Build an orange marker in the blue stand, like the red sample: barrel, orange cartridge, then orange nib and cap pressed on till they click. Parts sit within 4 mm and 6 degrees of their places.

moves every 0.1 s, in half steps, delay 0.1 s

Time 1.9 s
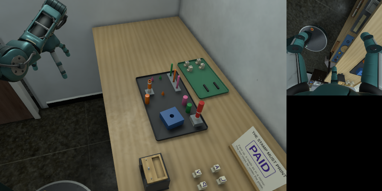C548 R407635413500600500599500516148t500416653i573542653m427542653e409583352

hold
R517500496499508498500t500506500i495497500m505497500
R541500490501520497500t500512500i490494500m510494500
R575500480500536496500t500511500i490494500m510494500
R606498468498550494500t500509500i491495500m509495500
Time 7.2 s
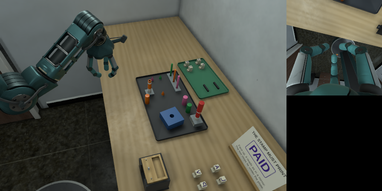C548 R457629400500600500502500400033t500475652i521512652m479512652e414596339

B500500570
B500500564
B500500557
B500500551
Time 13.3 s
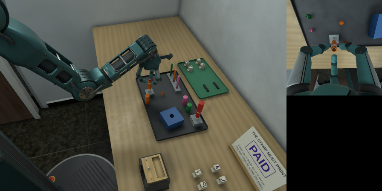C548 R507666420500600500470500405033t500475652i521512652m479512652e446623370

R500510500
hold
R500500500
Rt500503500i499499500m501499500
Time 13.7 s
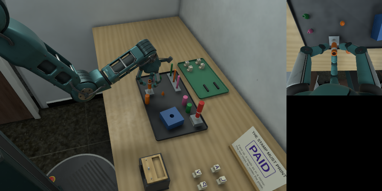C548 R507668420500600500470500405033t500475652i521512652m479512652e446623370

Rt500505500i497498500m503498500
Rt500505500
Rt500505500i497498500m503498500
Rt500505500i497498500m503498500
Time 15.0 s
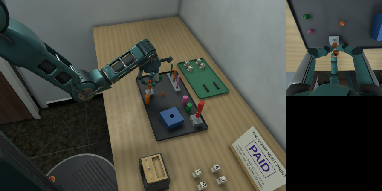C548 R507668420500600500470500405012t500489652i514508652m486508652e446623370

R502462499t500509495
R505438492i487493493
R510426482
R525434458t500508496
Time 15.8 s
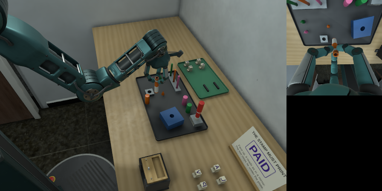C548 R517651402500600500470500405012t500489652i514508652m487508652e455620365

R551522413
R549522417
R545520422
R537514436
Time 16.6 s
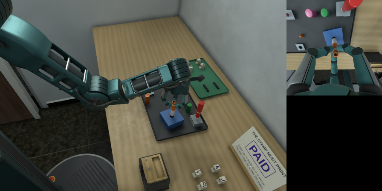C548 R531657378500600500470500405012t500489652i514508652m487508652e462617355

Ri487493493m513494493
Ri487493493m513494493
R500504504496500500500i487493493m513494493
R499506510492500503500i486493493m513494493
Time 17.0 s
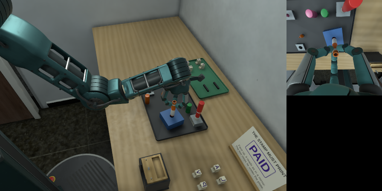C548 R531657378500600499470499405012t500489652i514508652m487508652e463616356

R501506509494500502500i486493493m513494493
R499506503i486493493m513494493
R500508500i487493493m513494493
R499510498i486494493m513494493
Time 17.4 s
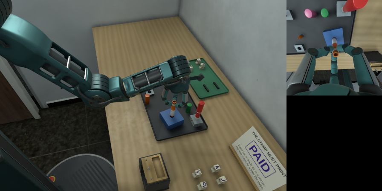C548 R531659379499600496470496405012t500489652i514508652m487508652e463616357

R499512498i486494493m513494493
R498514501i486494493m513495493
R499522503i486494493m513495493
R501528502i486494493m514495493
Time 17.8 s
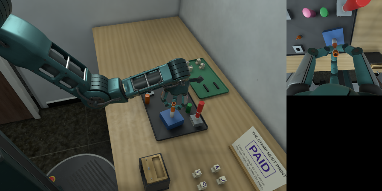C548 R531662379499600496470496405012t500489652i514508652m487508652e462617357

R500530500i486494493m513495493
R500526500i486494493m513495493
R500516500i486494493m513495493
R500506500i486494493m514495493
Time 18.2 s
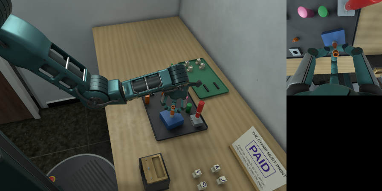C548 R531667379499600496470496405012t500489652i514508652m487508651e461617357

Ri486494493m513495493
Ri486494492m513495493
Rt500506497i489495495m510496495
Rt500502499i496498498m504499498
Rt500499500i501500500m499500500
Rt500499500i501501500
Rt500498500i502501500m499501500
Rt500498500i502501500m498501500
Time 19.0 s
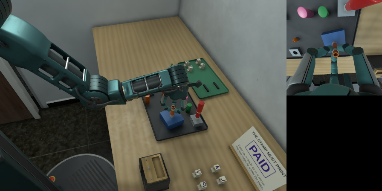C548 R531667379499600496470496405016t500487652i516509652m485509652e461617357

Rt500492500i505503500m495503500
Rt500492500m494503500
Ri503502501m497502501
Rt500497501i500500501
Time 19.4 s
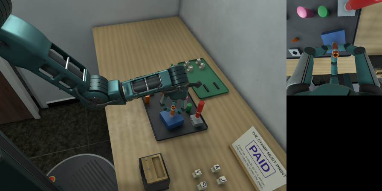C548 R531667379499600496470496405027t500480652i520512652m481511652e461617357

hold
R500498500t500499500
R500494500t500499500
R500478500
R501458502
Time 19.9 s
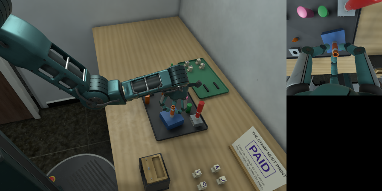C548 R531666379499600496470496405029t500477652i520511653m480511653e461617357

R503432508
R502416518
R506420543500504500500
R510438572500508500500
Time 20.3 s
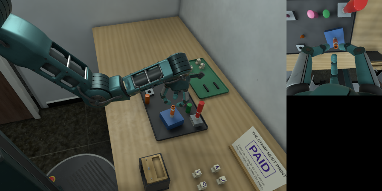C548 R531652382499600496470496405029t500477653i520511653m480511653e465614359

R514468596501514502500
R516498606503520501500
R516520606502526499500
R516528604502530496500
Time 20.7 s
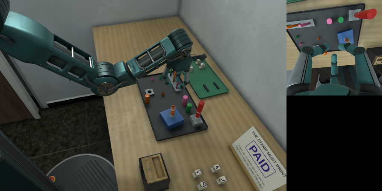C548 R534647402498600497459497409029t500477653i520511653m480511653e468610370

R516532604503532498500
R516536604503530498500
R515534602502528496500
R515530595502524496500
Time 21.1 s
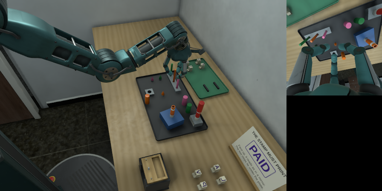C548 R537654423499600499441498420029t500477653i519511653m480511653e470603381

R513520580502518496500
R510512557503512498500
R505506530
hold
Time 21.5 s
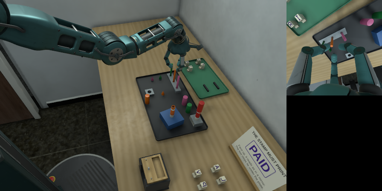C548 R540657438500600500431500427029t500477653i519511653m480511653e473595389

hold
hold
hold
R501514497
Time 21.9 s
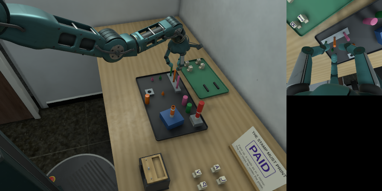C548 R540658439500600500431500427029t500477653i519511653m480511653e473596389

R501528497497500499500
R501534497
R500530500
R500518500
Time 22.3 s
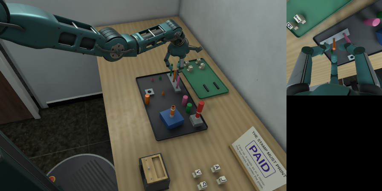C548 R540663438500600499431499427029t500477653i519511653m480511653e473594390

R500506500
hold
hold
Rt500505500i495497500m505497500
hold
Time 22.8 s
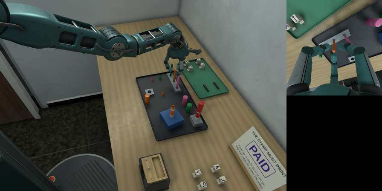C548 R540665438500600499431500427027t500478653i519511653m481511653e473594390

Rt500505500i495497500
Rt500505500i495497500m505497500
Rt500505500i495497500m505497500
Rt500505500i495497500m505497500
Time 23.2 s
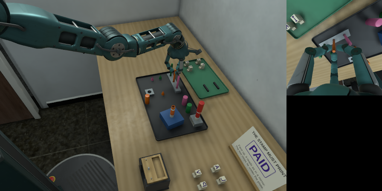C548 R540665438500600499431500427013t500485653i513507653m487507653e473594390

Rt500505500i495497500m505497500
Rt500505500i495497500m505497500
Rt500501500i498499499m502499499
Rt500505497i493496495m507496495
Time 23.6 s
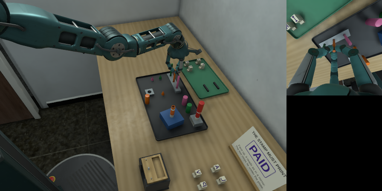C548 R540664438500600499431500427007t500488654i510506654m490506654e473594390

Rt500509495i488493492m512493492
Rt500511493i485491490m515492490
R500488500i486492491m514492491
R499466498
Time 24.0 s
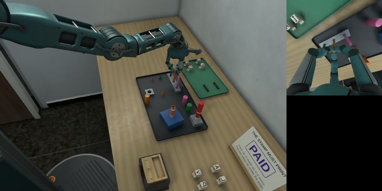C548 R540664438500600499431499427004t500489652i508505652m491505652e473594390

R498448478t500510495m513492492
R492438443
R486440411
R483444399
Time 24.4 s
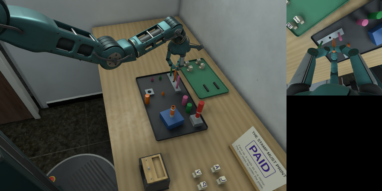C548 R538652428501600499431500427004t500489652i508505652m491505652e469603383

R484452394
R484456394
R483462392
R485464391
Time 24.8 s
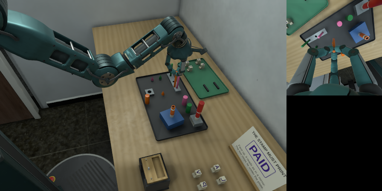C548 R535643406501600500431501427004t500489652i508505652m491505652e466611371

R484468389
R484474389
R485484403
R490496425
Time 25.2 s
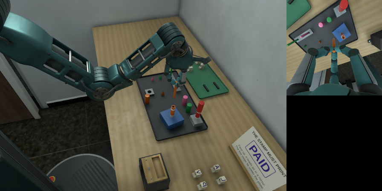C548 R532637384501600500431500427004t500489652i508505652m491505652e464615361

R494504454
hold
hold
hold
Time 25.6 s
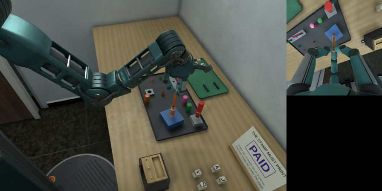C548 R531638378500600499431500427004t500489652i508505652m491505652e464615358

hold
R499504498
R498508497
R499508498
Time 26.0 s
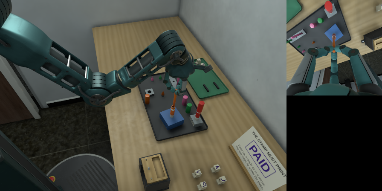C548 R531638378500600499431500427004t500489652i508505652m491505652e463616358

R500508500
R498510501
R498514501
R500524500
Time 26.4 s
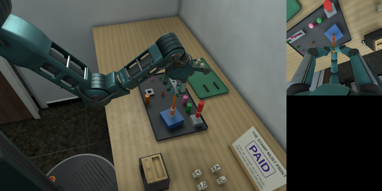C548 R531641378500600499431500427004t500489652i508505652m491505652e462616358

R500536500
R500550500
R501562502
R501566502
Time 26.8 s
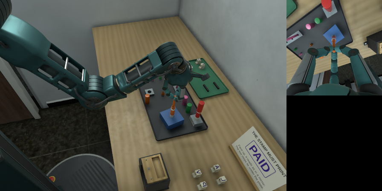C548 R531650378500600499431499427004t500489652i508505652m491505652e459619357

R500562500
R498546501
R500528500
R500512500
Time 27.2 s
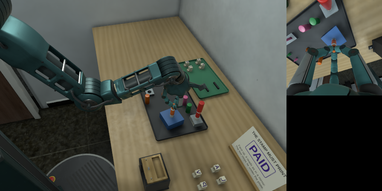C548 R531660378500600499431499427004t500489652i508505652m491505652e456620357

hold
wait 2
Rt500505497i493496496m506496496
Rt500501500i499500500m501500500
Rt500499500i501500500m499500500
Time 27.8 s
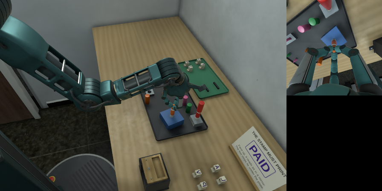C548 R531661378500600499431500427005t500488652i509505652m491505652e456621357

Rt500498500i501501500m499501500
Rt500498499i502501499m498501499
Rt500497500m498501500
Rt500494500i507504500m494503500
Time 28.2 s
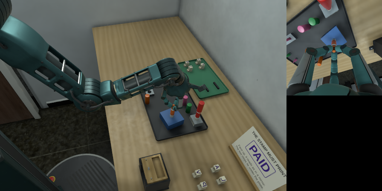C548 R531661378500600499431500427010t500486652i511506652m489507652e456621357

Rt500496500i506503500
Rt500497500
hold
hold
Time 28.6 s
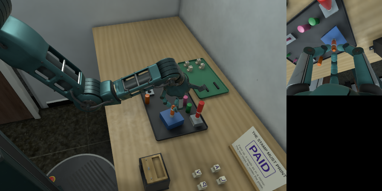C548 R531661378500600499431500427021t500481652i516509652m484509652e456621357

R500498500
R500488500
R500470500
R498464515
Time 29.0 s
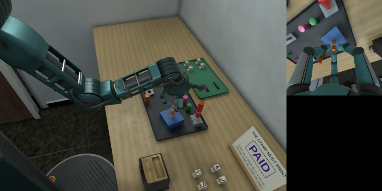C548 R531658378500600499431500427022t500481652i516510652m483510652e456620357

R491472541500498500500
R486494568
R485520585501496502500
R483540592501494502500
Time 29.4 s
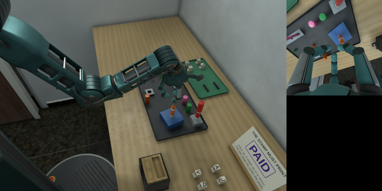C548 R529656391500600499433500426022t500481652i516510652m483510652e456620362

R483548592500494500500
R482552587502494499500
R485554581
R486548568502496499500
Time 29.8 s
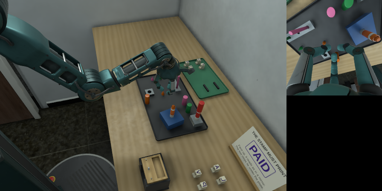C548 R525667409500600500436500423022t500481652i516510652m483510652e454619369

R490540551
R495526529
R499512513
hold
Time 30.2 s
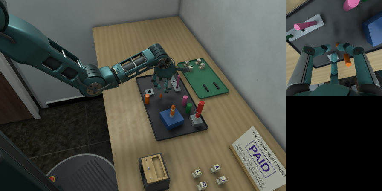C548 R524673416500600500437500423022t500481652i516510652m483510652e454619372

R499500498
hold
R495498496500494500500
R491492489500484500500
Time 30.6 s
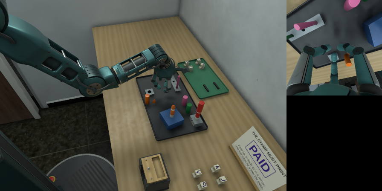C548 R523673416500600500438500422022t500481652i516510652m483510652e454619371

R488492484501474502500
R486496485501466502500
R487500487500462500500
R490500488500460500500
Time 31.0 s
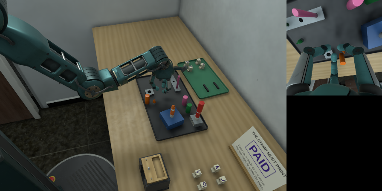C548 R521672413500600500457500410022t500481652i516510652m483510652e453620369

R491502489500460500500
R491502489500462500500
R491502489500462500500
R491502489500460500500
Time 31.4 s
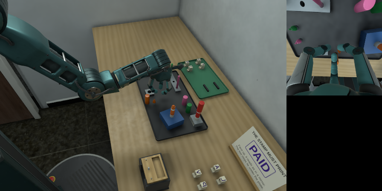C548 R519672411500600500484500401022t500481652i516510652m483510652e455619368

R491502489500460500500
R491502489500462500500
R491502489500462500500
R488502489499460503500
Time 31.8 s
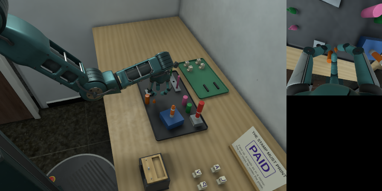C548 R517673408501600501512501401022t500481652i516510652m483510652e457618367

R487502487499460503500
R486502485500462500500
R489502486500472500500
R493500493500486500500
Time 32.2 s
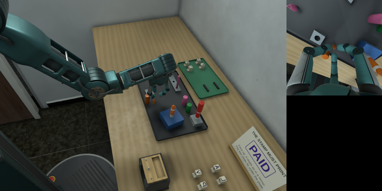C548 R514673406500600501537501407022t500481652i516510652m483510652e458617367

hold
hold
hold
R496516493498500501500
R490532488
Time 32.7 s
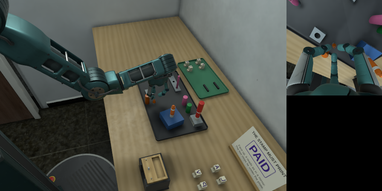C548 R514673405500600501539501408022t500481652i516510652m483510652e458618366

R491544489
R495540496
R499526498
hold
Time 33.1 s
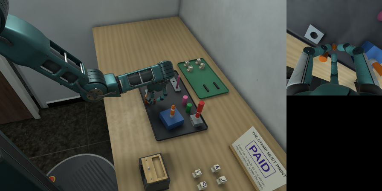C548 R512681404499600500539500408022t500481652i516510652m483510652e457618366

hold
hold
Rt500504500i497498500m504498500
hold
Rt500504500i497498500m504498500
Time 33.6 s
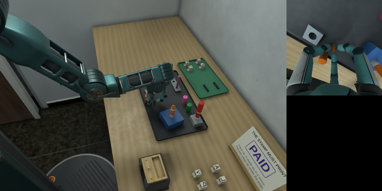C548 R512682403500600500539500408019t500483652i515509652m485509652e457618366

Rt500504500i496498500m504498500
Rt500504500i496498500m504498500
Rt500504500i496498500m504498500
Rt500504500i496498500m504497500
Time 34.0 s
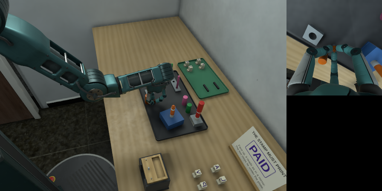C548 R512682403500600500539500408009t500488652i512507652m489506653e457618366

Rt500500499i499499499m502499499
Rt500508496i488493493m512493493
Rt500517490i478487484m522487484
Rt500522486i473484478m527484478
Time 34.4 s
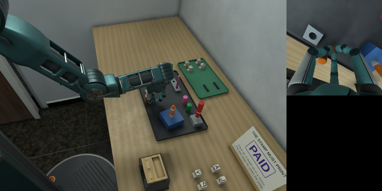C548 R512682403500600500539500408006t500489652i510506652m491505652e457618366

Ri474485479
R502488499
R504466495
R510444486500508500500t500520488
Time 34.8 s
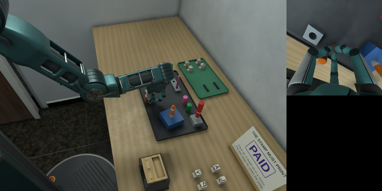C548 R512680403500600500539500408003t500490651i509505651m492505652e457618366

R521430473500518500500
R527430464500528500500
R527440464500534500500
R525454465500536500500
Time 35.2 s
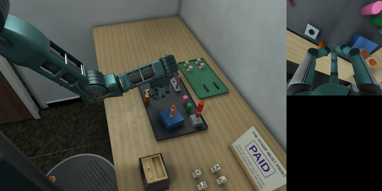C548 R517667398500600500525500403003t500490651i509505651m492505652e458618363

R525462465498536501500
R527464464498536501500
R529464463500538500500
R529466460500536500500
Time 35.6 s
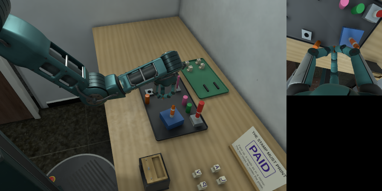C548 R522658390499600500499500400003t500490651i509505651m492505652e460618360

R533468455500536500500
R533476455499532498500
R531488459499524498500
R521498470500514500500
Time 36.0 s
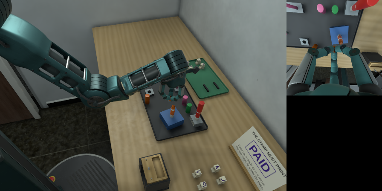C548 R529653381500600500475500403003t500490651i509505651m492505652e463616356

R510502486500508500500
hold
R498500501
hold
